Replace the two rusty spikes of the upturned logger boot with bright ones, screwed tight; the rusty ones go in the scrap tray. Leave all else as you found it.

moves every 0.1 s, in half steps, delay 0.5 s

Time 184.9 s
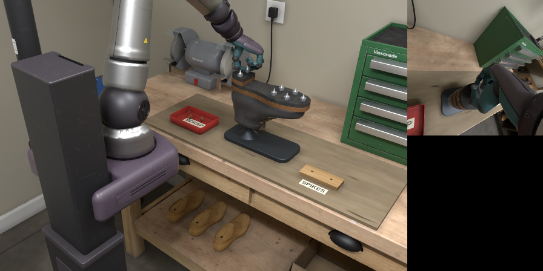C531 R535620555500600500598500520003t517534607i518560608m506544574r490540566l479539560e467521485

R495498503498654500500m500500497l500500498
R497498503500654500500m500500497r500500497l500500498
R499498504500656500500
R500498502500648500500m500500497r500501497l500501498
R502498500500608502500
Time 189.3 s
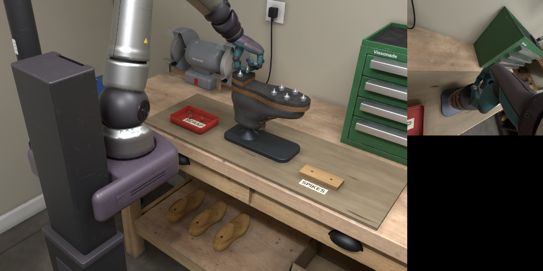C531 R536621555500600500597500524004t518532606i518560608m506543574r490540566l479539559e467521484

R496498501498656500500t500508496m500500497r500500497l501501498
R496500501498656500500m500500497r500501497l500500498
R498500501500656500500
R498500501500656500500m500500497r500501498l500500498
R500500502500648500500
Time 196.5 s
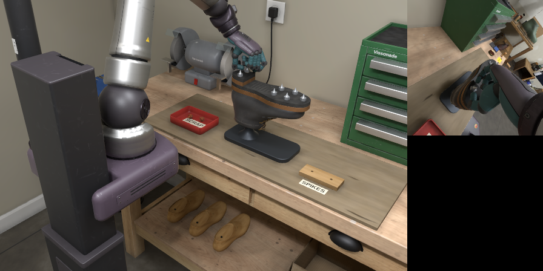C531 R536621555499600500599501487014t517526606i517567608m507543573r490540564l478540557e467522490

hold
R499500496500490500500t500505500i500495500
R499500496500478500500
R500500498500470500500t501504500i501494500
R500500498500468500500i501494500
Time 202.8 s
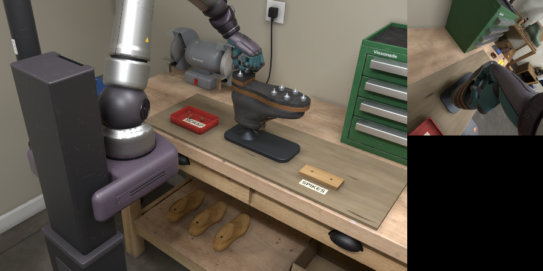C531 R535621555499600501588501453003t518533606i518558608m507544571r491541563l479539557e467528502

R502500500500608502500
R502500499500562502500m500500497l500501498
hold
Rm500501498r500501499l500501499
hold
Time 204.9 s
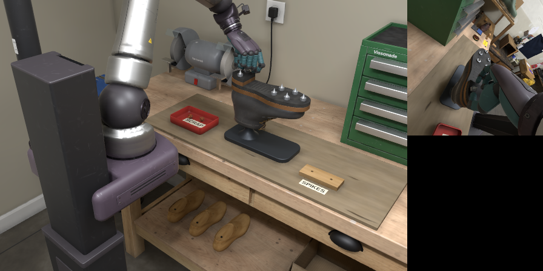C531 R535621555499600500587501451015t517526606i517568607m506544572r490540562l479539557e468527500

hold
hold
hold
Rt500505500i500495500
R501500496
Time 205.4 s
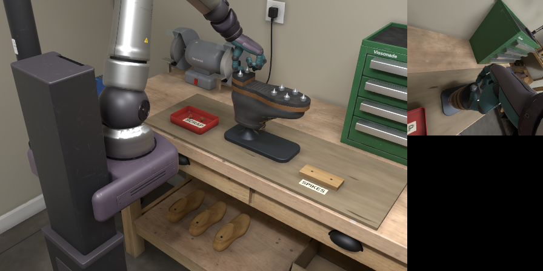C531 R535621555500600500598501518015t517526606i517568607m506543574r490540566l479539559e467521486

hold
Ri500495500
Rt500501500
Rt500502500i500495500
Rt500503500i501495500
R499498498500508500500t500503500i500500499
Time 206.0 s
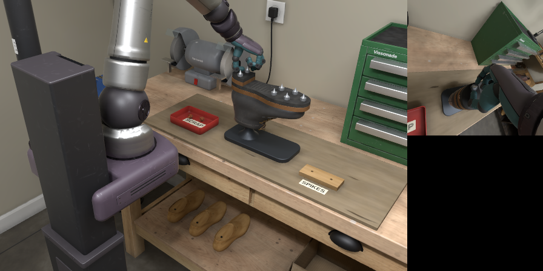C531 R535621555500600500598500518008t517531606i518564608m506543574r490540566l479539559e467521486

R499500498500546500500t500500499i500498499
R497500497500592500500t501503497i501495497m500500498r500500498l500500498
R496500499500628498500t501506496i502492496m500500497r500500497l501500497
R494498499499646498500t501508496i501492496m500500497
R494498501499652498500i501492496m500500497r500500497l501501497
R496498501498656500500m500500497r500500497
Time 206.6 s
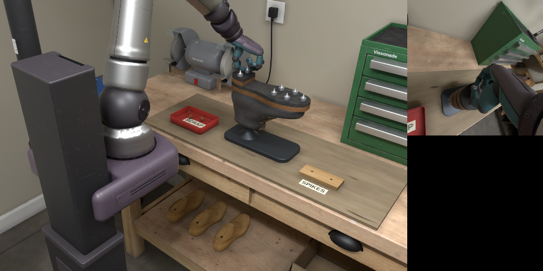C531 R536621555500600500599500516004t517533607i518560608m506543574r490540566l479539559e467521487

R496500501500656500500m500500497l500500498e551586603
R498500501500656500500m500500497r500500497l500500498
R498500501500654500500
R500500502500646502500m500500497r500501497l500501498
R500500500500608502500
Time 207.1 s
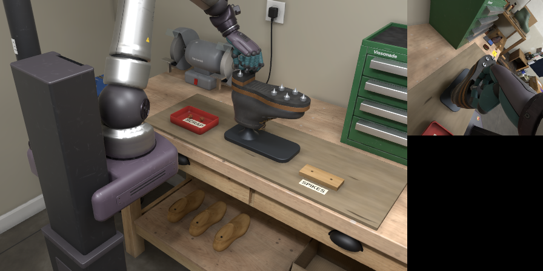C531 R535621555500600500569500428003t517533606i518559608m506543570r490540562l479540555e468531507

R502498499500564502500m500500497l500501498
Rm500501498r499501499
hold
hold
Rm500501499r500501499
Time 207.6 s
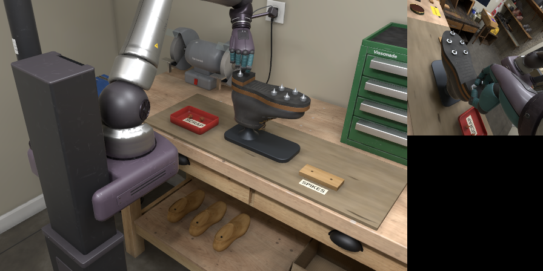C531 R534621556501600500484500401003t518533606i518559608m506543566r490540558l479541553e480547520

Rt500505498i501494497
R501498496t500502499i500498499m500499500
R501498496500492500500t500499500i500501500m500499501r500499501
R501498494500454500500t500496500i499503500
R501498494502408500500t500494500i499505500
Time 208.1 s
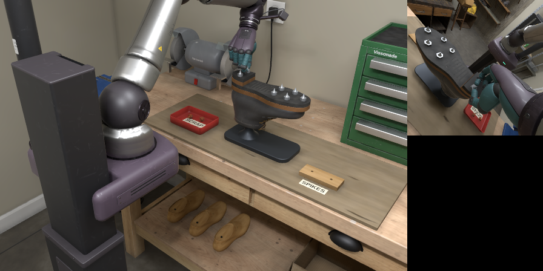C531 R534621556500600500466500406004t517533606i518559608m506545563r490542556l478541551e483548521

R499498494502370500500t500492502i499508500m500499505r500499504l500500503e436434458
R500496492500352500500t500496500m500499507l500499503
R502496492500346500500t500499500i500503500m500499507l500498506
R503496495498344500500m500500506r500501504
R503498497500344500500m500501504r500500504l501499504
R503498497500342500500r500500504
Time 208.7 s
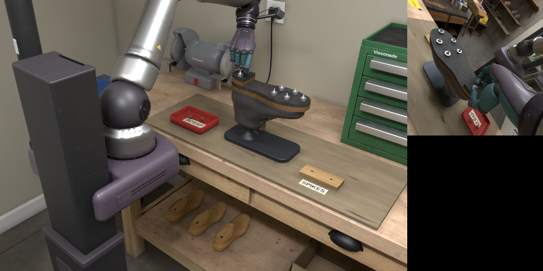C531 R535621556500600501502501400012t517527607i517565608m506544565r490541558l478541552e477543518

R501500496500342500500l501500502
R501498496500350498500l500500501
R499498498500390498500r500500501
R499498498502436499500
hold
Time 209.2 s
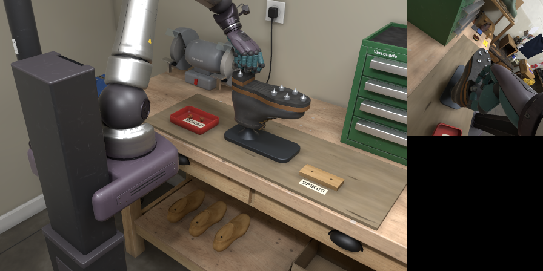C531 R535621555499600500592501460015t517526607i517568608m506544574r490540565l479539559e467528501

hold
hold
hold
R500498498500490500500t500505500i500494500
R500498498500482500500
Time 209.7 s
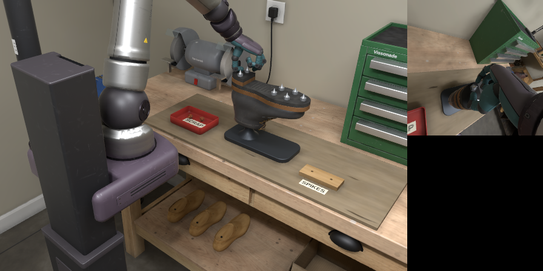C531 R535621555500600499599501517015t517526607i517568608m506544574r490540566l479539560e466521486

R500500498500474500500i500494500
R501500496500472500500i501494500
Rt500501500i501494500
R500498498500488500500t500502500i500499500
Rt500503500i500500499
R499498498502504500500t500504500
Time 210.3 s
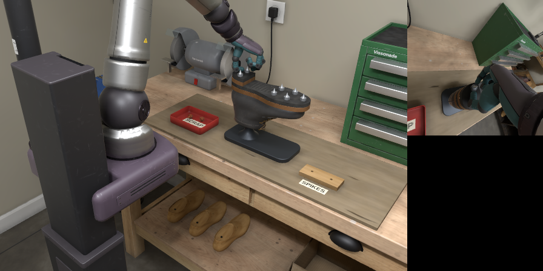C531 R535621555500600500597500523008t517530607i518563608m506544574r490540566l479539560e467521485

R499500498502540500500t501501499i501495498r500500499
R499500498500580500500t501504497i502491496m500500497r500500497l500500498
R497500497500612498500t501507496i502489495l501500497e494526577
R494498499499628498500m500500497r500500497
R494498499499632498500t501508496m500500497r500500497l501501497
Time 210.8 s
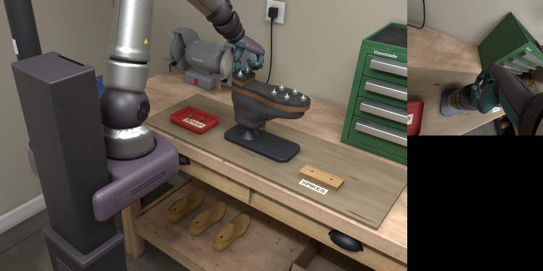C531 R536621555500600499594501534004t517533607i518560609m506544574r490540566l479539560e467520483

R494500499499634498500m500500497r500500497
R494500501499636498500m500500497r500500497l500500498
R496500501498636500500m500500497r500500497l500500498
R496500501500636500500
R498500501500634500500m500500497r500501498l500501498
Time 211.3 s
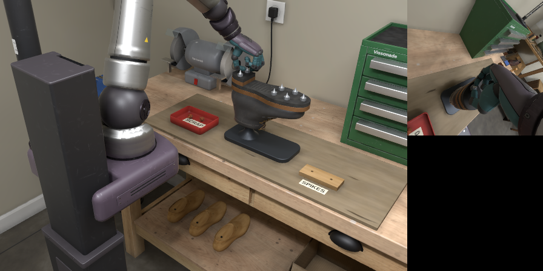C531 R535621555499600500597501477003t517533607i519558608m506544571r490540563l479539557e467525496

R498500501500634500500
R500500502500628502500
R500500502500594502500m500501498r499501499l500501499
R500500500500556502500
hold
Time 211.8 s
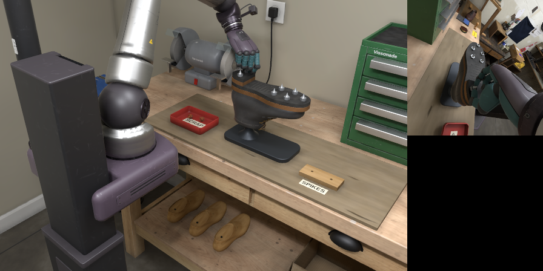C531 R534621555500600500541500409003t517533606i519559609m506544566r490540559l479540553e472538515

Rr500501499l500501499
hold
hold
R501498496t501506497i501493496
R501498496500492500500t500502499i500497499
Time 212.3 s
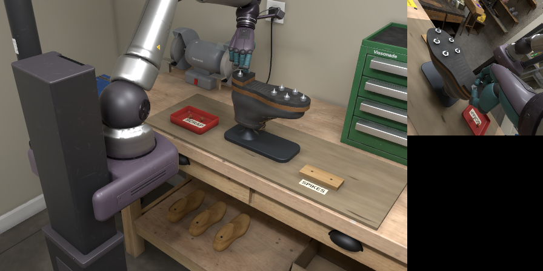C531 R534621556500600500476500403004t517533606i519559609m506545563r490542557l478541552e481547521

R501498496500454500500t500499500i500501500
R501498494502408500500t500496500i500503500e456454471
R502498492502372500500t500494500i500505499
R502496492500354500500t500492500i499509499m500499505r500499504l500500503
R502496492500346500500t500496500i499507499m500499506l501498505
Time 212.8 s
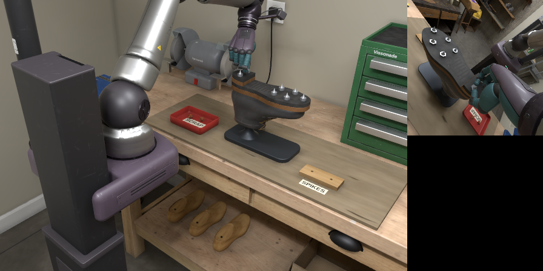C531 R534621556500600500474500403004t517533606i518559609m506545563r490542556l478542551e481547521

R503496495498344500500t500499500i499504500m500500506r500499507l501497506
R503498495500344500500m500500506r500499505l500499503
R503498497500344498500i500499500m500500505r500499505l500500502
R503500497502344499500r500500502l500499502
R500500498502350499500m500500502r500500502l501499503
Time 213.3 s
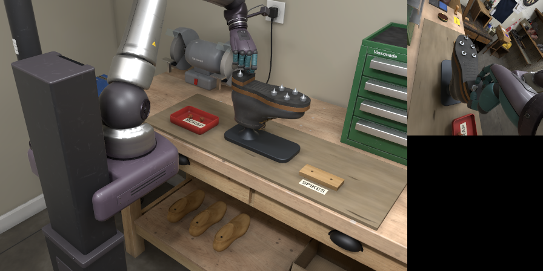C531 R535621555499600500548501412016t517525606i518568608m506544567r490541559l478542554e470536512

R501498496500390498500l500500501
R500496498500436498500l500500501
R500496498
hold
hold
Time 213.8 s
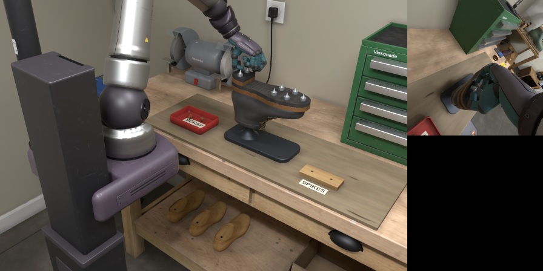C531 R536621555499600500600501498015t517526606i517568608m506544573r490540565l478539559e466523490

hold
R501500494t500505500i500495500
R501502496
Ri500495500
Ri501495500
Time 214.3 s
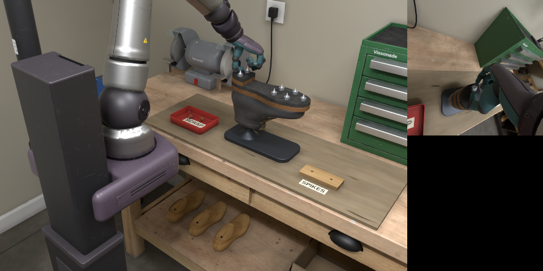C531 R535621555500600500597500526015t517526606i517568608m506544574r490540566l478539560e466521485

Rt500501500i500495500
Rt500502500i500495500
Rt500503500i500499500
R499500496500506500500t500504500
R497500495500540500500t501501499i501496498r500500499
R497500495500580500500t501504497i502492496m500500497r500500497l501500498e498518553
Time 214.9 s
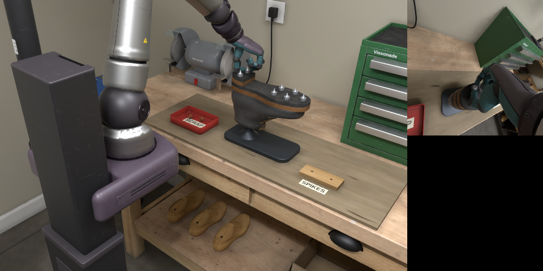C531 R536621555500600500597500525005t517532606i518560608m506544574r490540566l478539560e466521485

R497500497500614500500t501507496i502490495
R494500499500630498500m500500497r500500497l501501497
R494498499500636498500m500500497r500500497
R494500501500638498500m500500497r500500497l501500498
R496500501500638500500m500500497r500500497l500500498
R496500501498632500500
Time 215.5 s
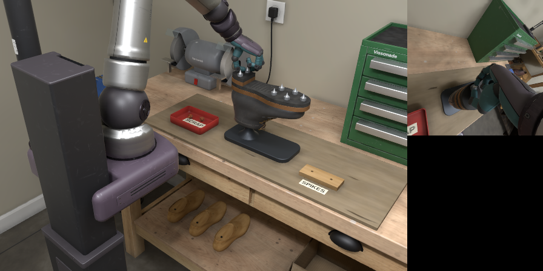C531 R535621555499600500600501494004t518533606i519559608m506544572r490540564l479539558e466523491

R498500501498596500500m500500497r500501497l500500498
R498500500500556500500
Rm500500497r500501498l500501498
hold
R500500498500502502500m500501498r499501498l500501498
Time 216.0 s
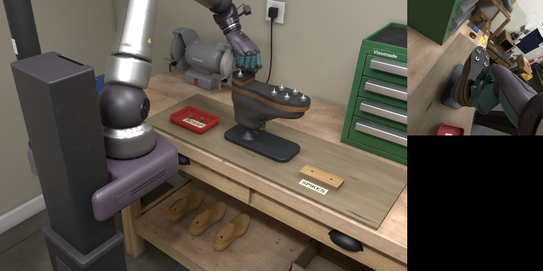C531 R534621555500600500556500417003t518533606i519559608m506544568r490540560l479540555e469534510

hold
hold
Rr500502499l500501499
Rt500505497i501493496r500501500
R500498498t500502499i500497499
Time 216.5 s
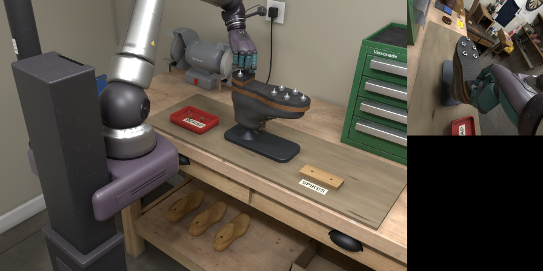C531 R534621555500600500534500406004t518533606i519559608m506545564r490542557l478541552e472538515

R500498498500494500500t500499500i500501500r500499500l500499501
R501496496500462500500t500496500i500503500r500499500
R503498495502424500500t500494500i500505499
R504496493502392500500t500492500i499509499m500499505r500499504l501500501
R504498493502378500500t500496500i499507499m500498507l501499505e474434410
R501498494500372500500t500499500i499503500m500498508r500499507
R503498497500378498500m500500506l500499502
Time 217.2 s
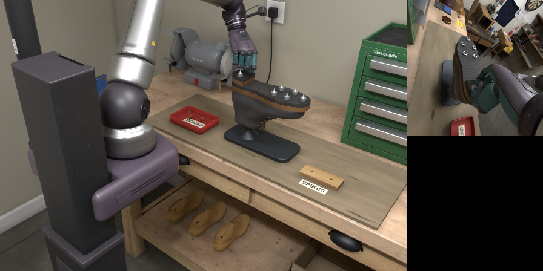C531 R534621555500600499538500407006t518532606i518560609m506545563r490542556l478541551e471538515

R500498498500410498500r500500504l500500502
R499498498500448498500m500501502r500500502
Rr500500502
Rl500500502
hold
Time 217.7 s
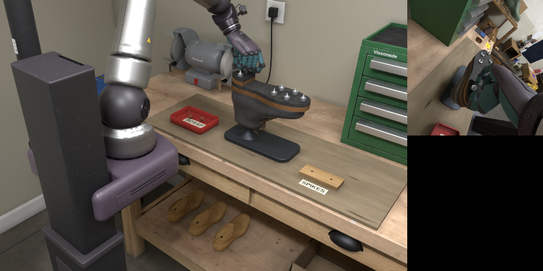C531 R535621555499600500588501453015t517526606i517568608m506543571r490540562l478540556e466526499

hold
R501500496t500505500i501495500l501499501
R500502498
Ri501495500
Ri500495500
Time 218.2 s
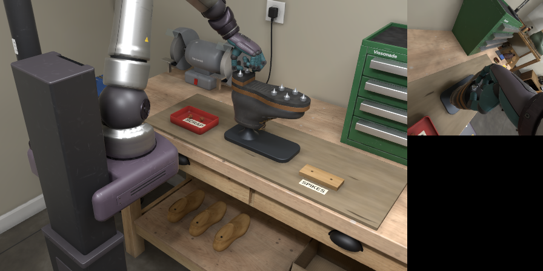C531 R535621555500600500598500482015t517526606i517568608m506544574r490540566l478540558e466524493

Rt500501500i500495500
Rt500502500i500495500
Rt500503500i500500499
Rt500504500
Rt501508496i502490495m500500499r500500499l500500499
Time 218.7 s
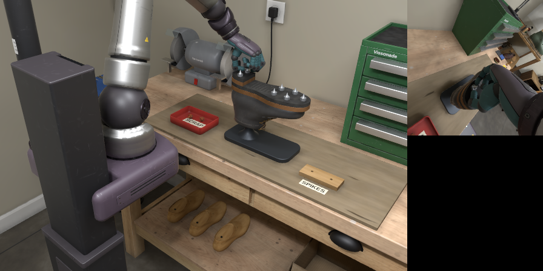C531 R535621555500600500598500482007t518531606i518562608m506544574r490540566l479539559e466524494

R501500496t502517490i504481489m500500497r500500497l500500498
Rt503523484i506475482l501500497
Rt503520487i505478485m500500497r500500497l501501497
Rt502516490i504482489m500500497r500500497
Rt501513492i503485491m500500497r500500497l501501498
R499500498500504500500t502516490i504483489m500500497r500500497l500500498
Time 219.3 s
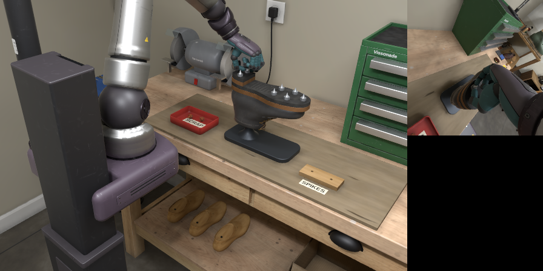C531 R535621555500600500598500482003t518534606i518559608m507544572r490540564l479539558e466524494

R499500498500512500500t502518489i504481488m500500497l500500498
R499500498500538500500t502521487i504479485m500500497r500501497l500500498
R497500497502564500500t502523485i505477483m500500497l500501498
R497500497500584500500t503524484i506476482
R496500499500592500500i505476482m500501498r499501498l500501499
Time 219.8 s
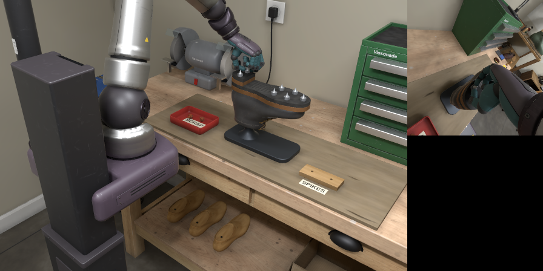C531 R535621555500600500598500482003t518533606i519559608m507544568r490540560l479540554e466524494

R496500499500596500500l500501499
R496500499500592500500
R496502499500568500500t503524483r500502499
R499502498500540500500
hold
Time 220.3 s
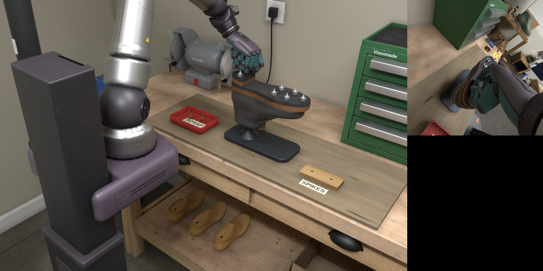C531 R535621555500600500584500446003t518534606i518559608m507544564r490541557l479541552e467528502

hold
hold
hold
R497502495t503513493i502486492
R497500495t501500500i500499500
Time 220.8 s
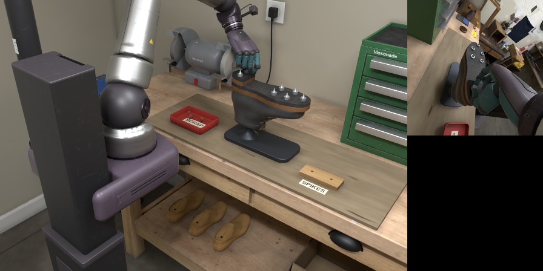C531 R535621555500600500555500416004t515534607i519560609m507545563r490543556l478542551e469535511

Rt500498500i500502500
R497494495t500495501i500505500
R497474495502502499500t499489499i499512499m500499503r500499502l500499501
R498446493507502496500t499480504i497522502m500499507r500496504l501497503
R491414486523500483500t498481509i498519508m500498507r500499505l501498505
R484390473539500468500t499487509m500500506r500499503l500499503
R474380463559500452500i499505506m500500505r500501505l500500502
R470382456571500443500t500498502l500500502
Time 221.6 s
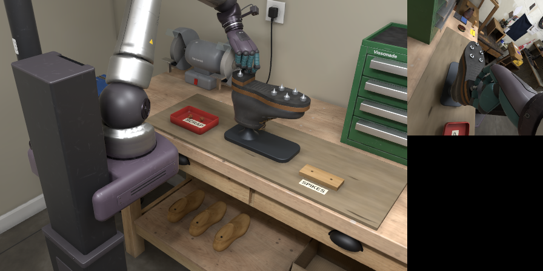C531 R534621555500600500554500416009t515530607i518563609m507545563r490543556l478542551e469534511

R469394458574500442500
R470408462571500445500t502500500r500500502l501500502
R476428470559500452500t502500500
R481444477548500464500r500499501l500500502
R489464485530500476500r500499501l500500502
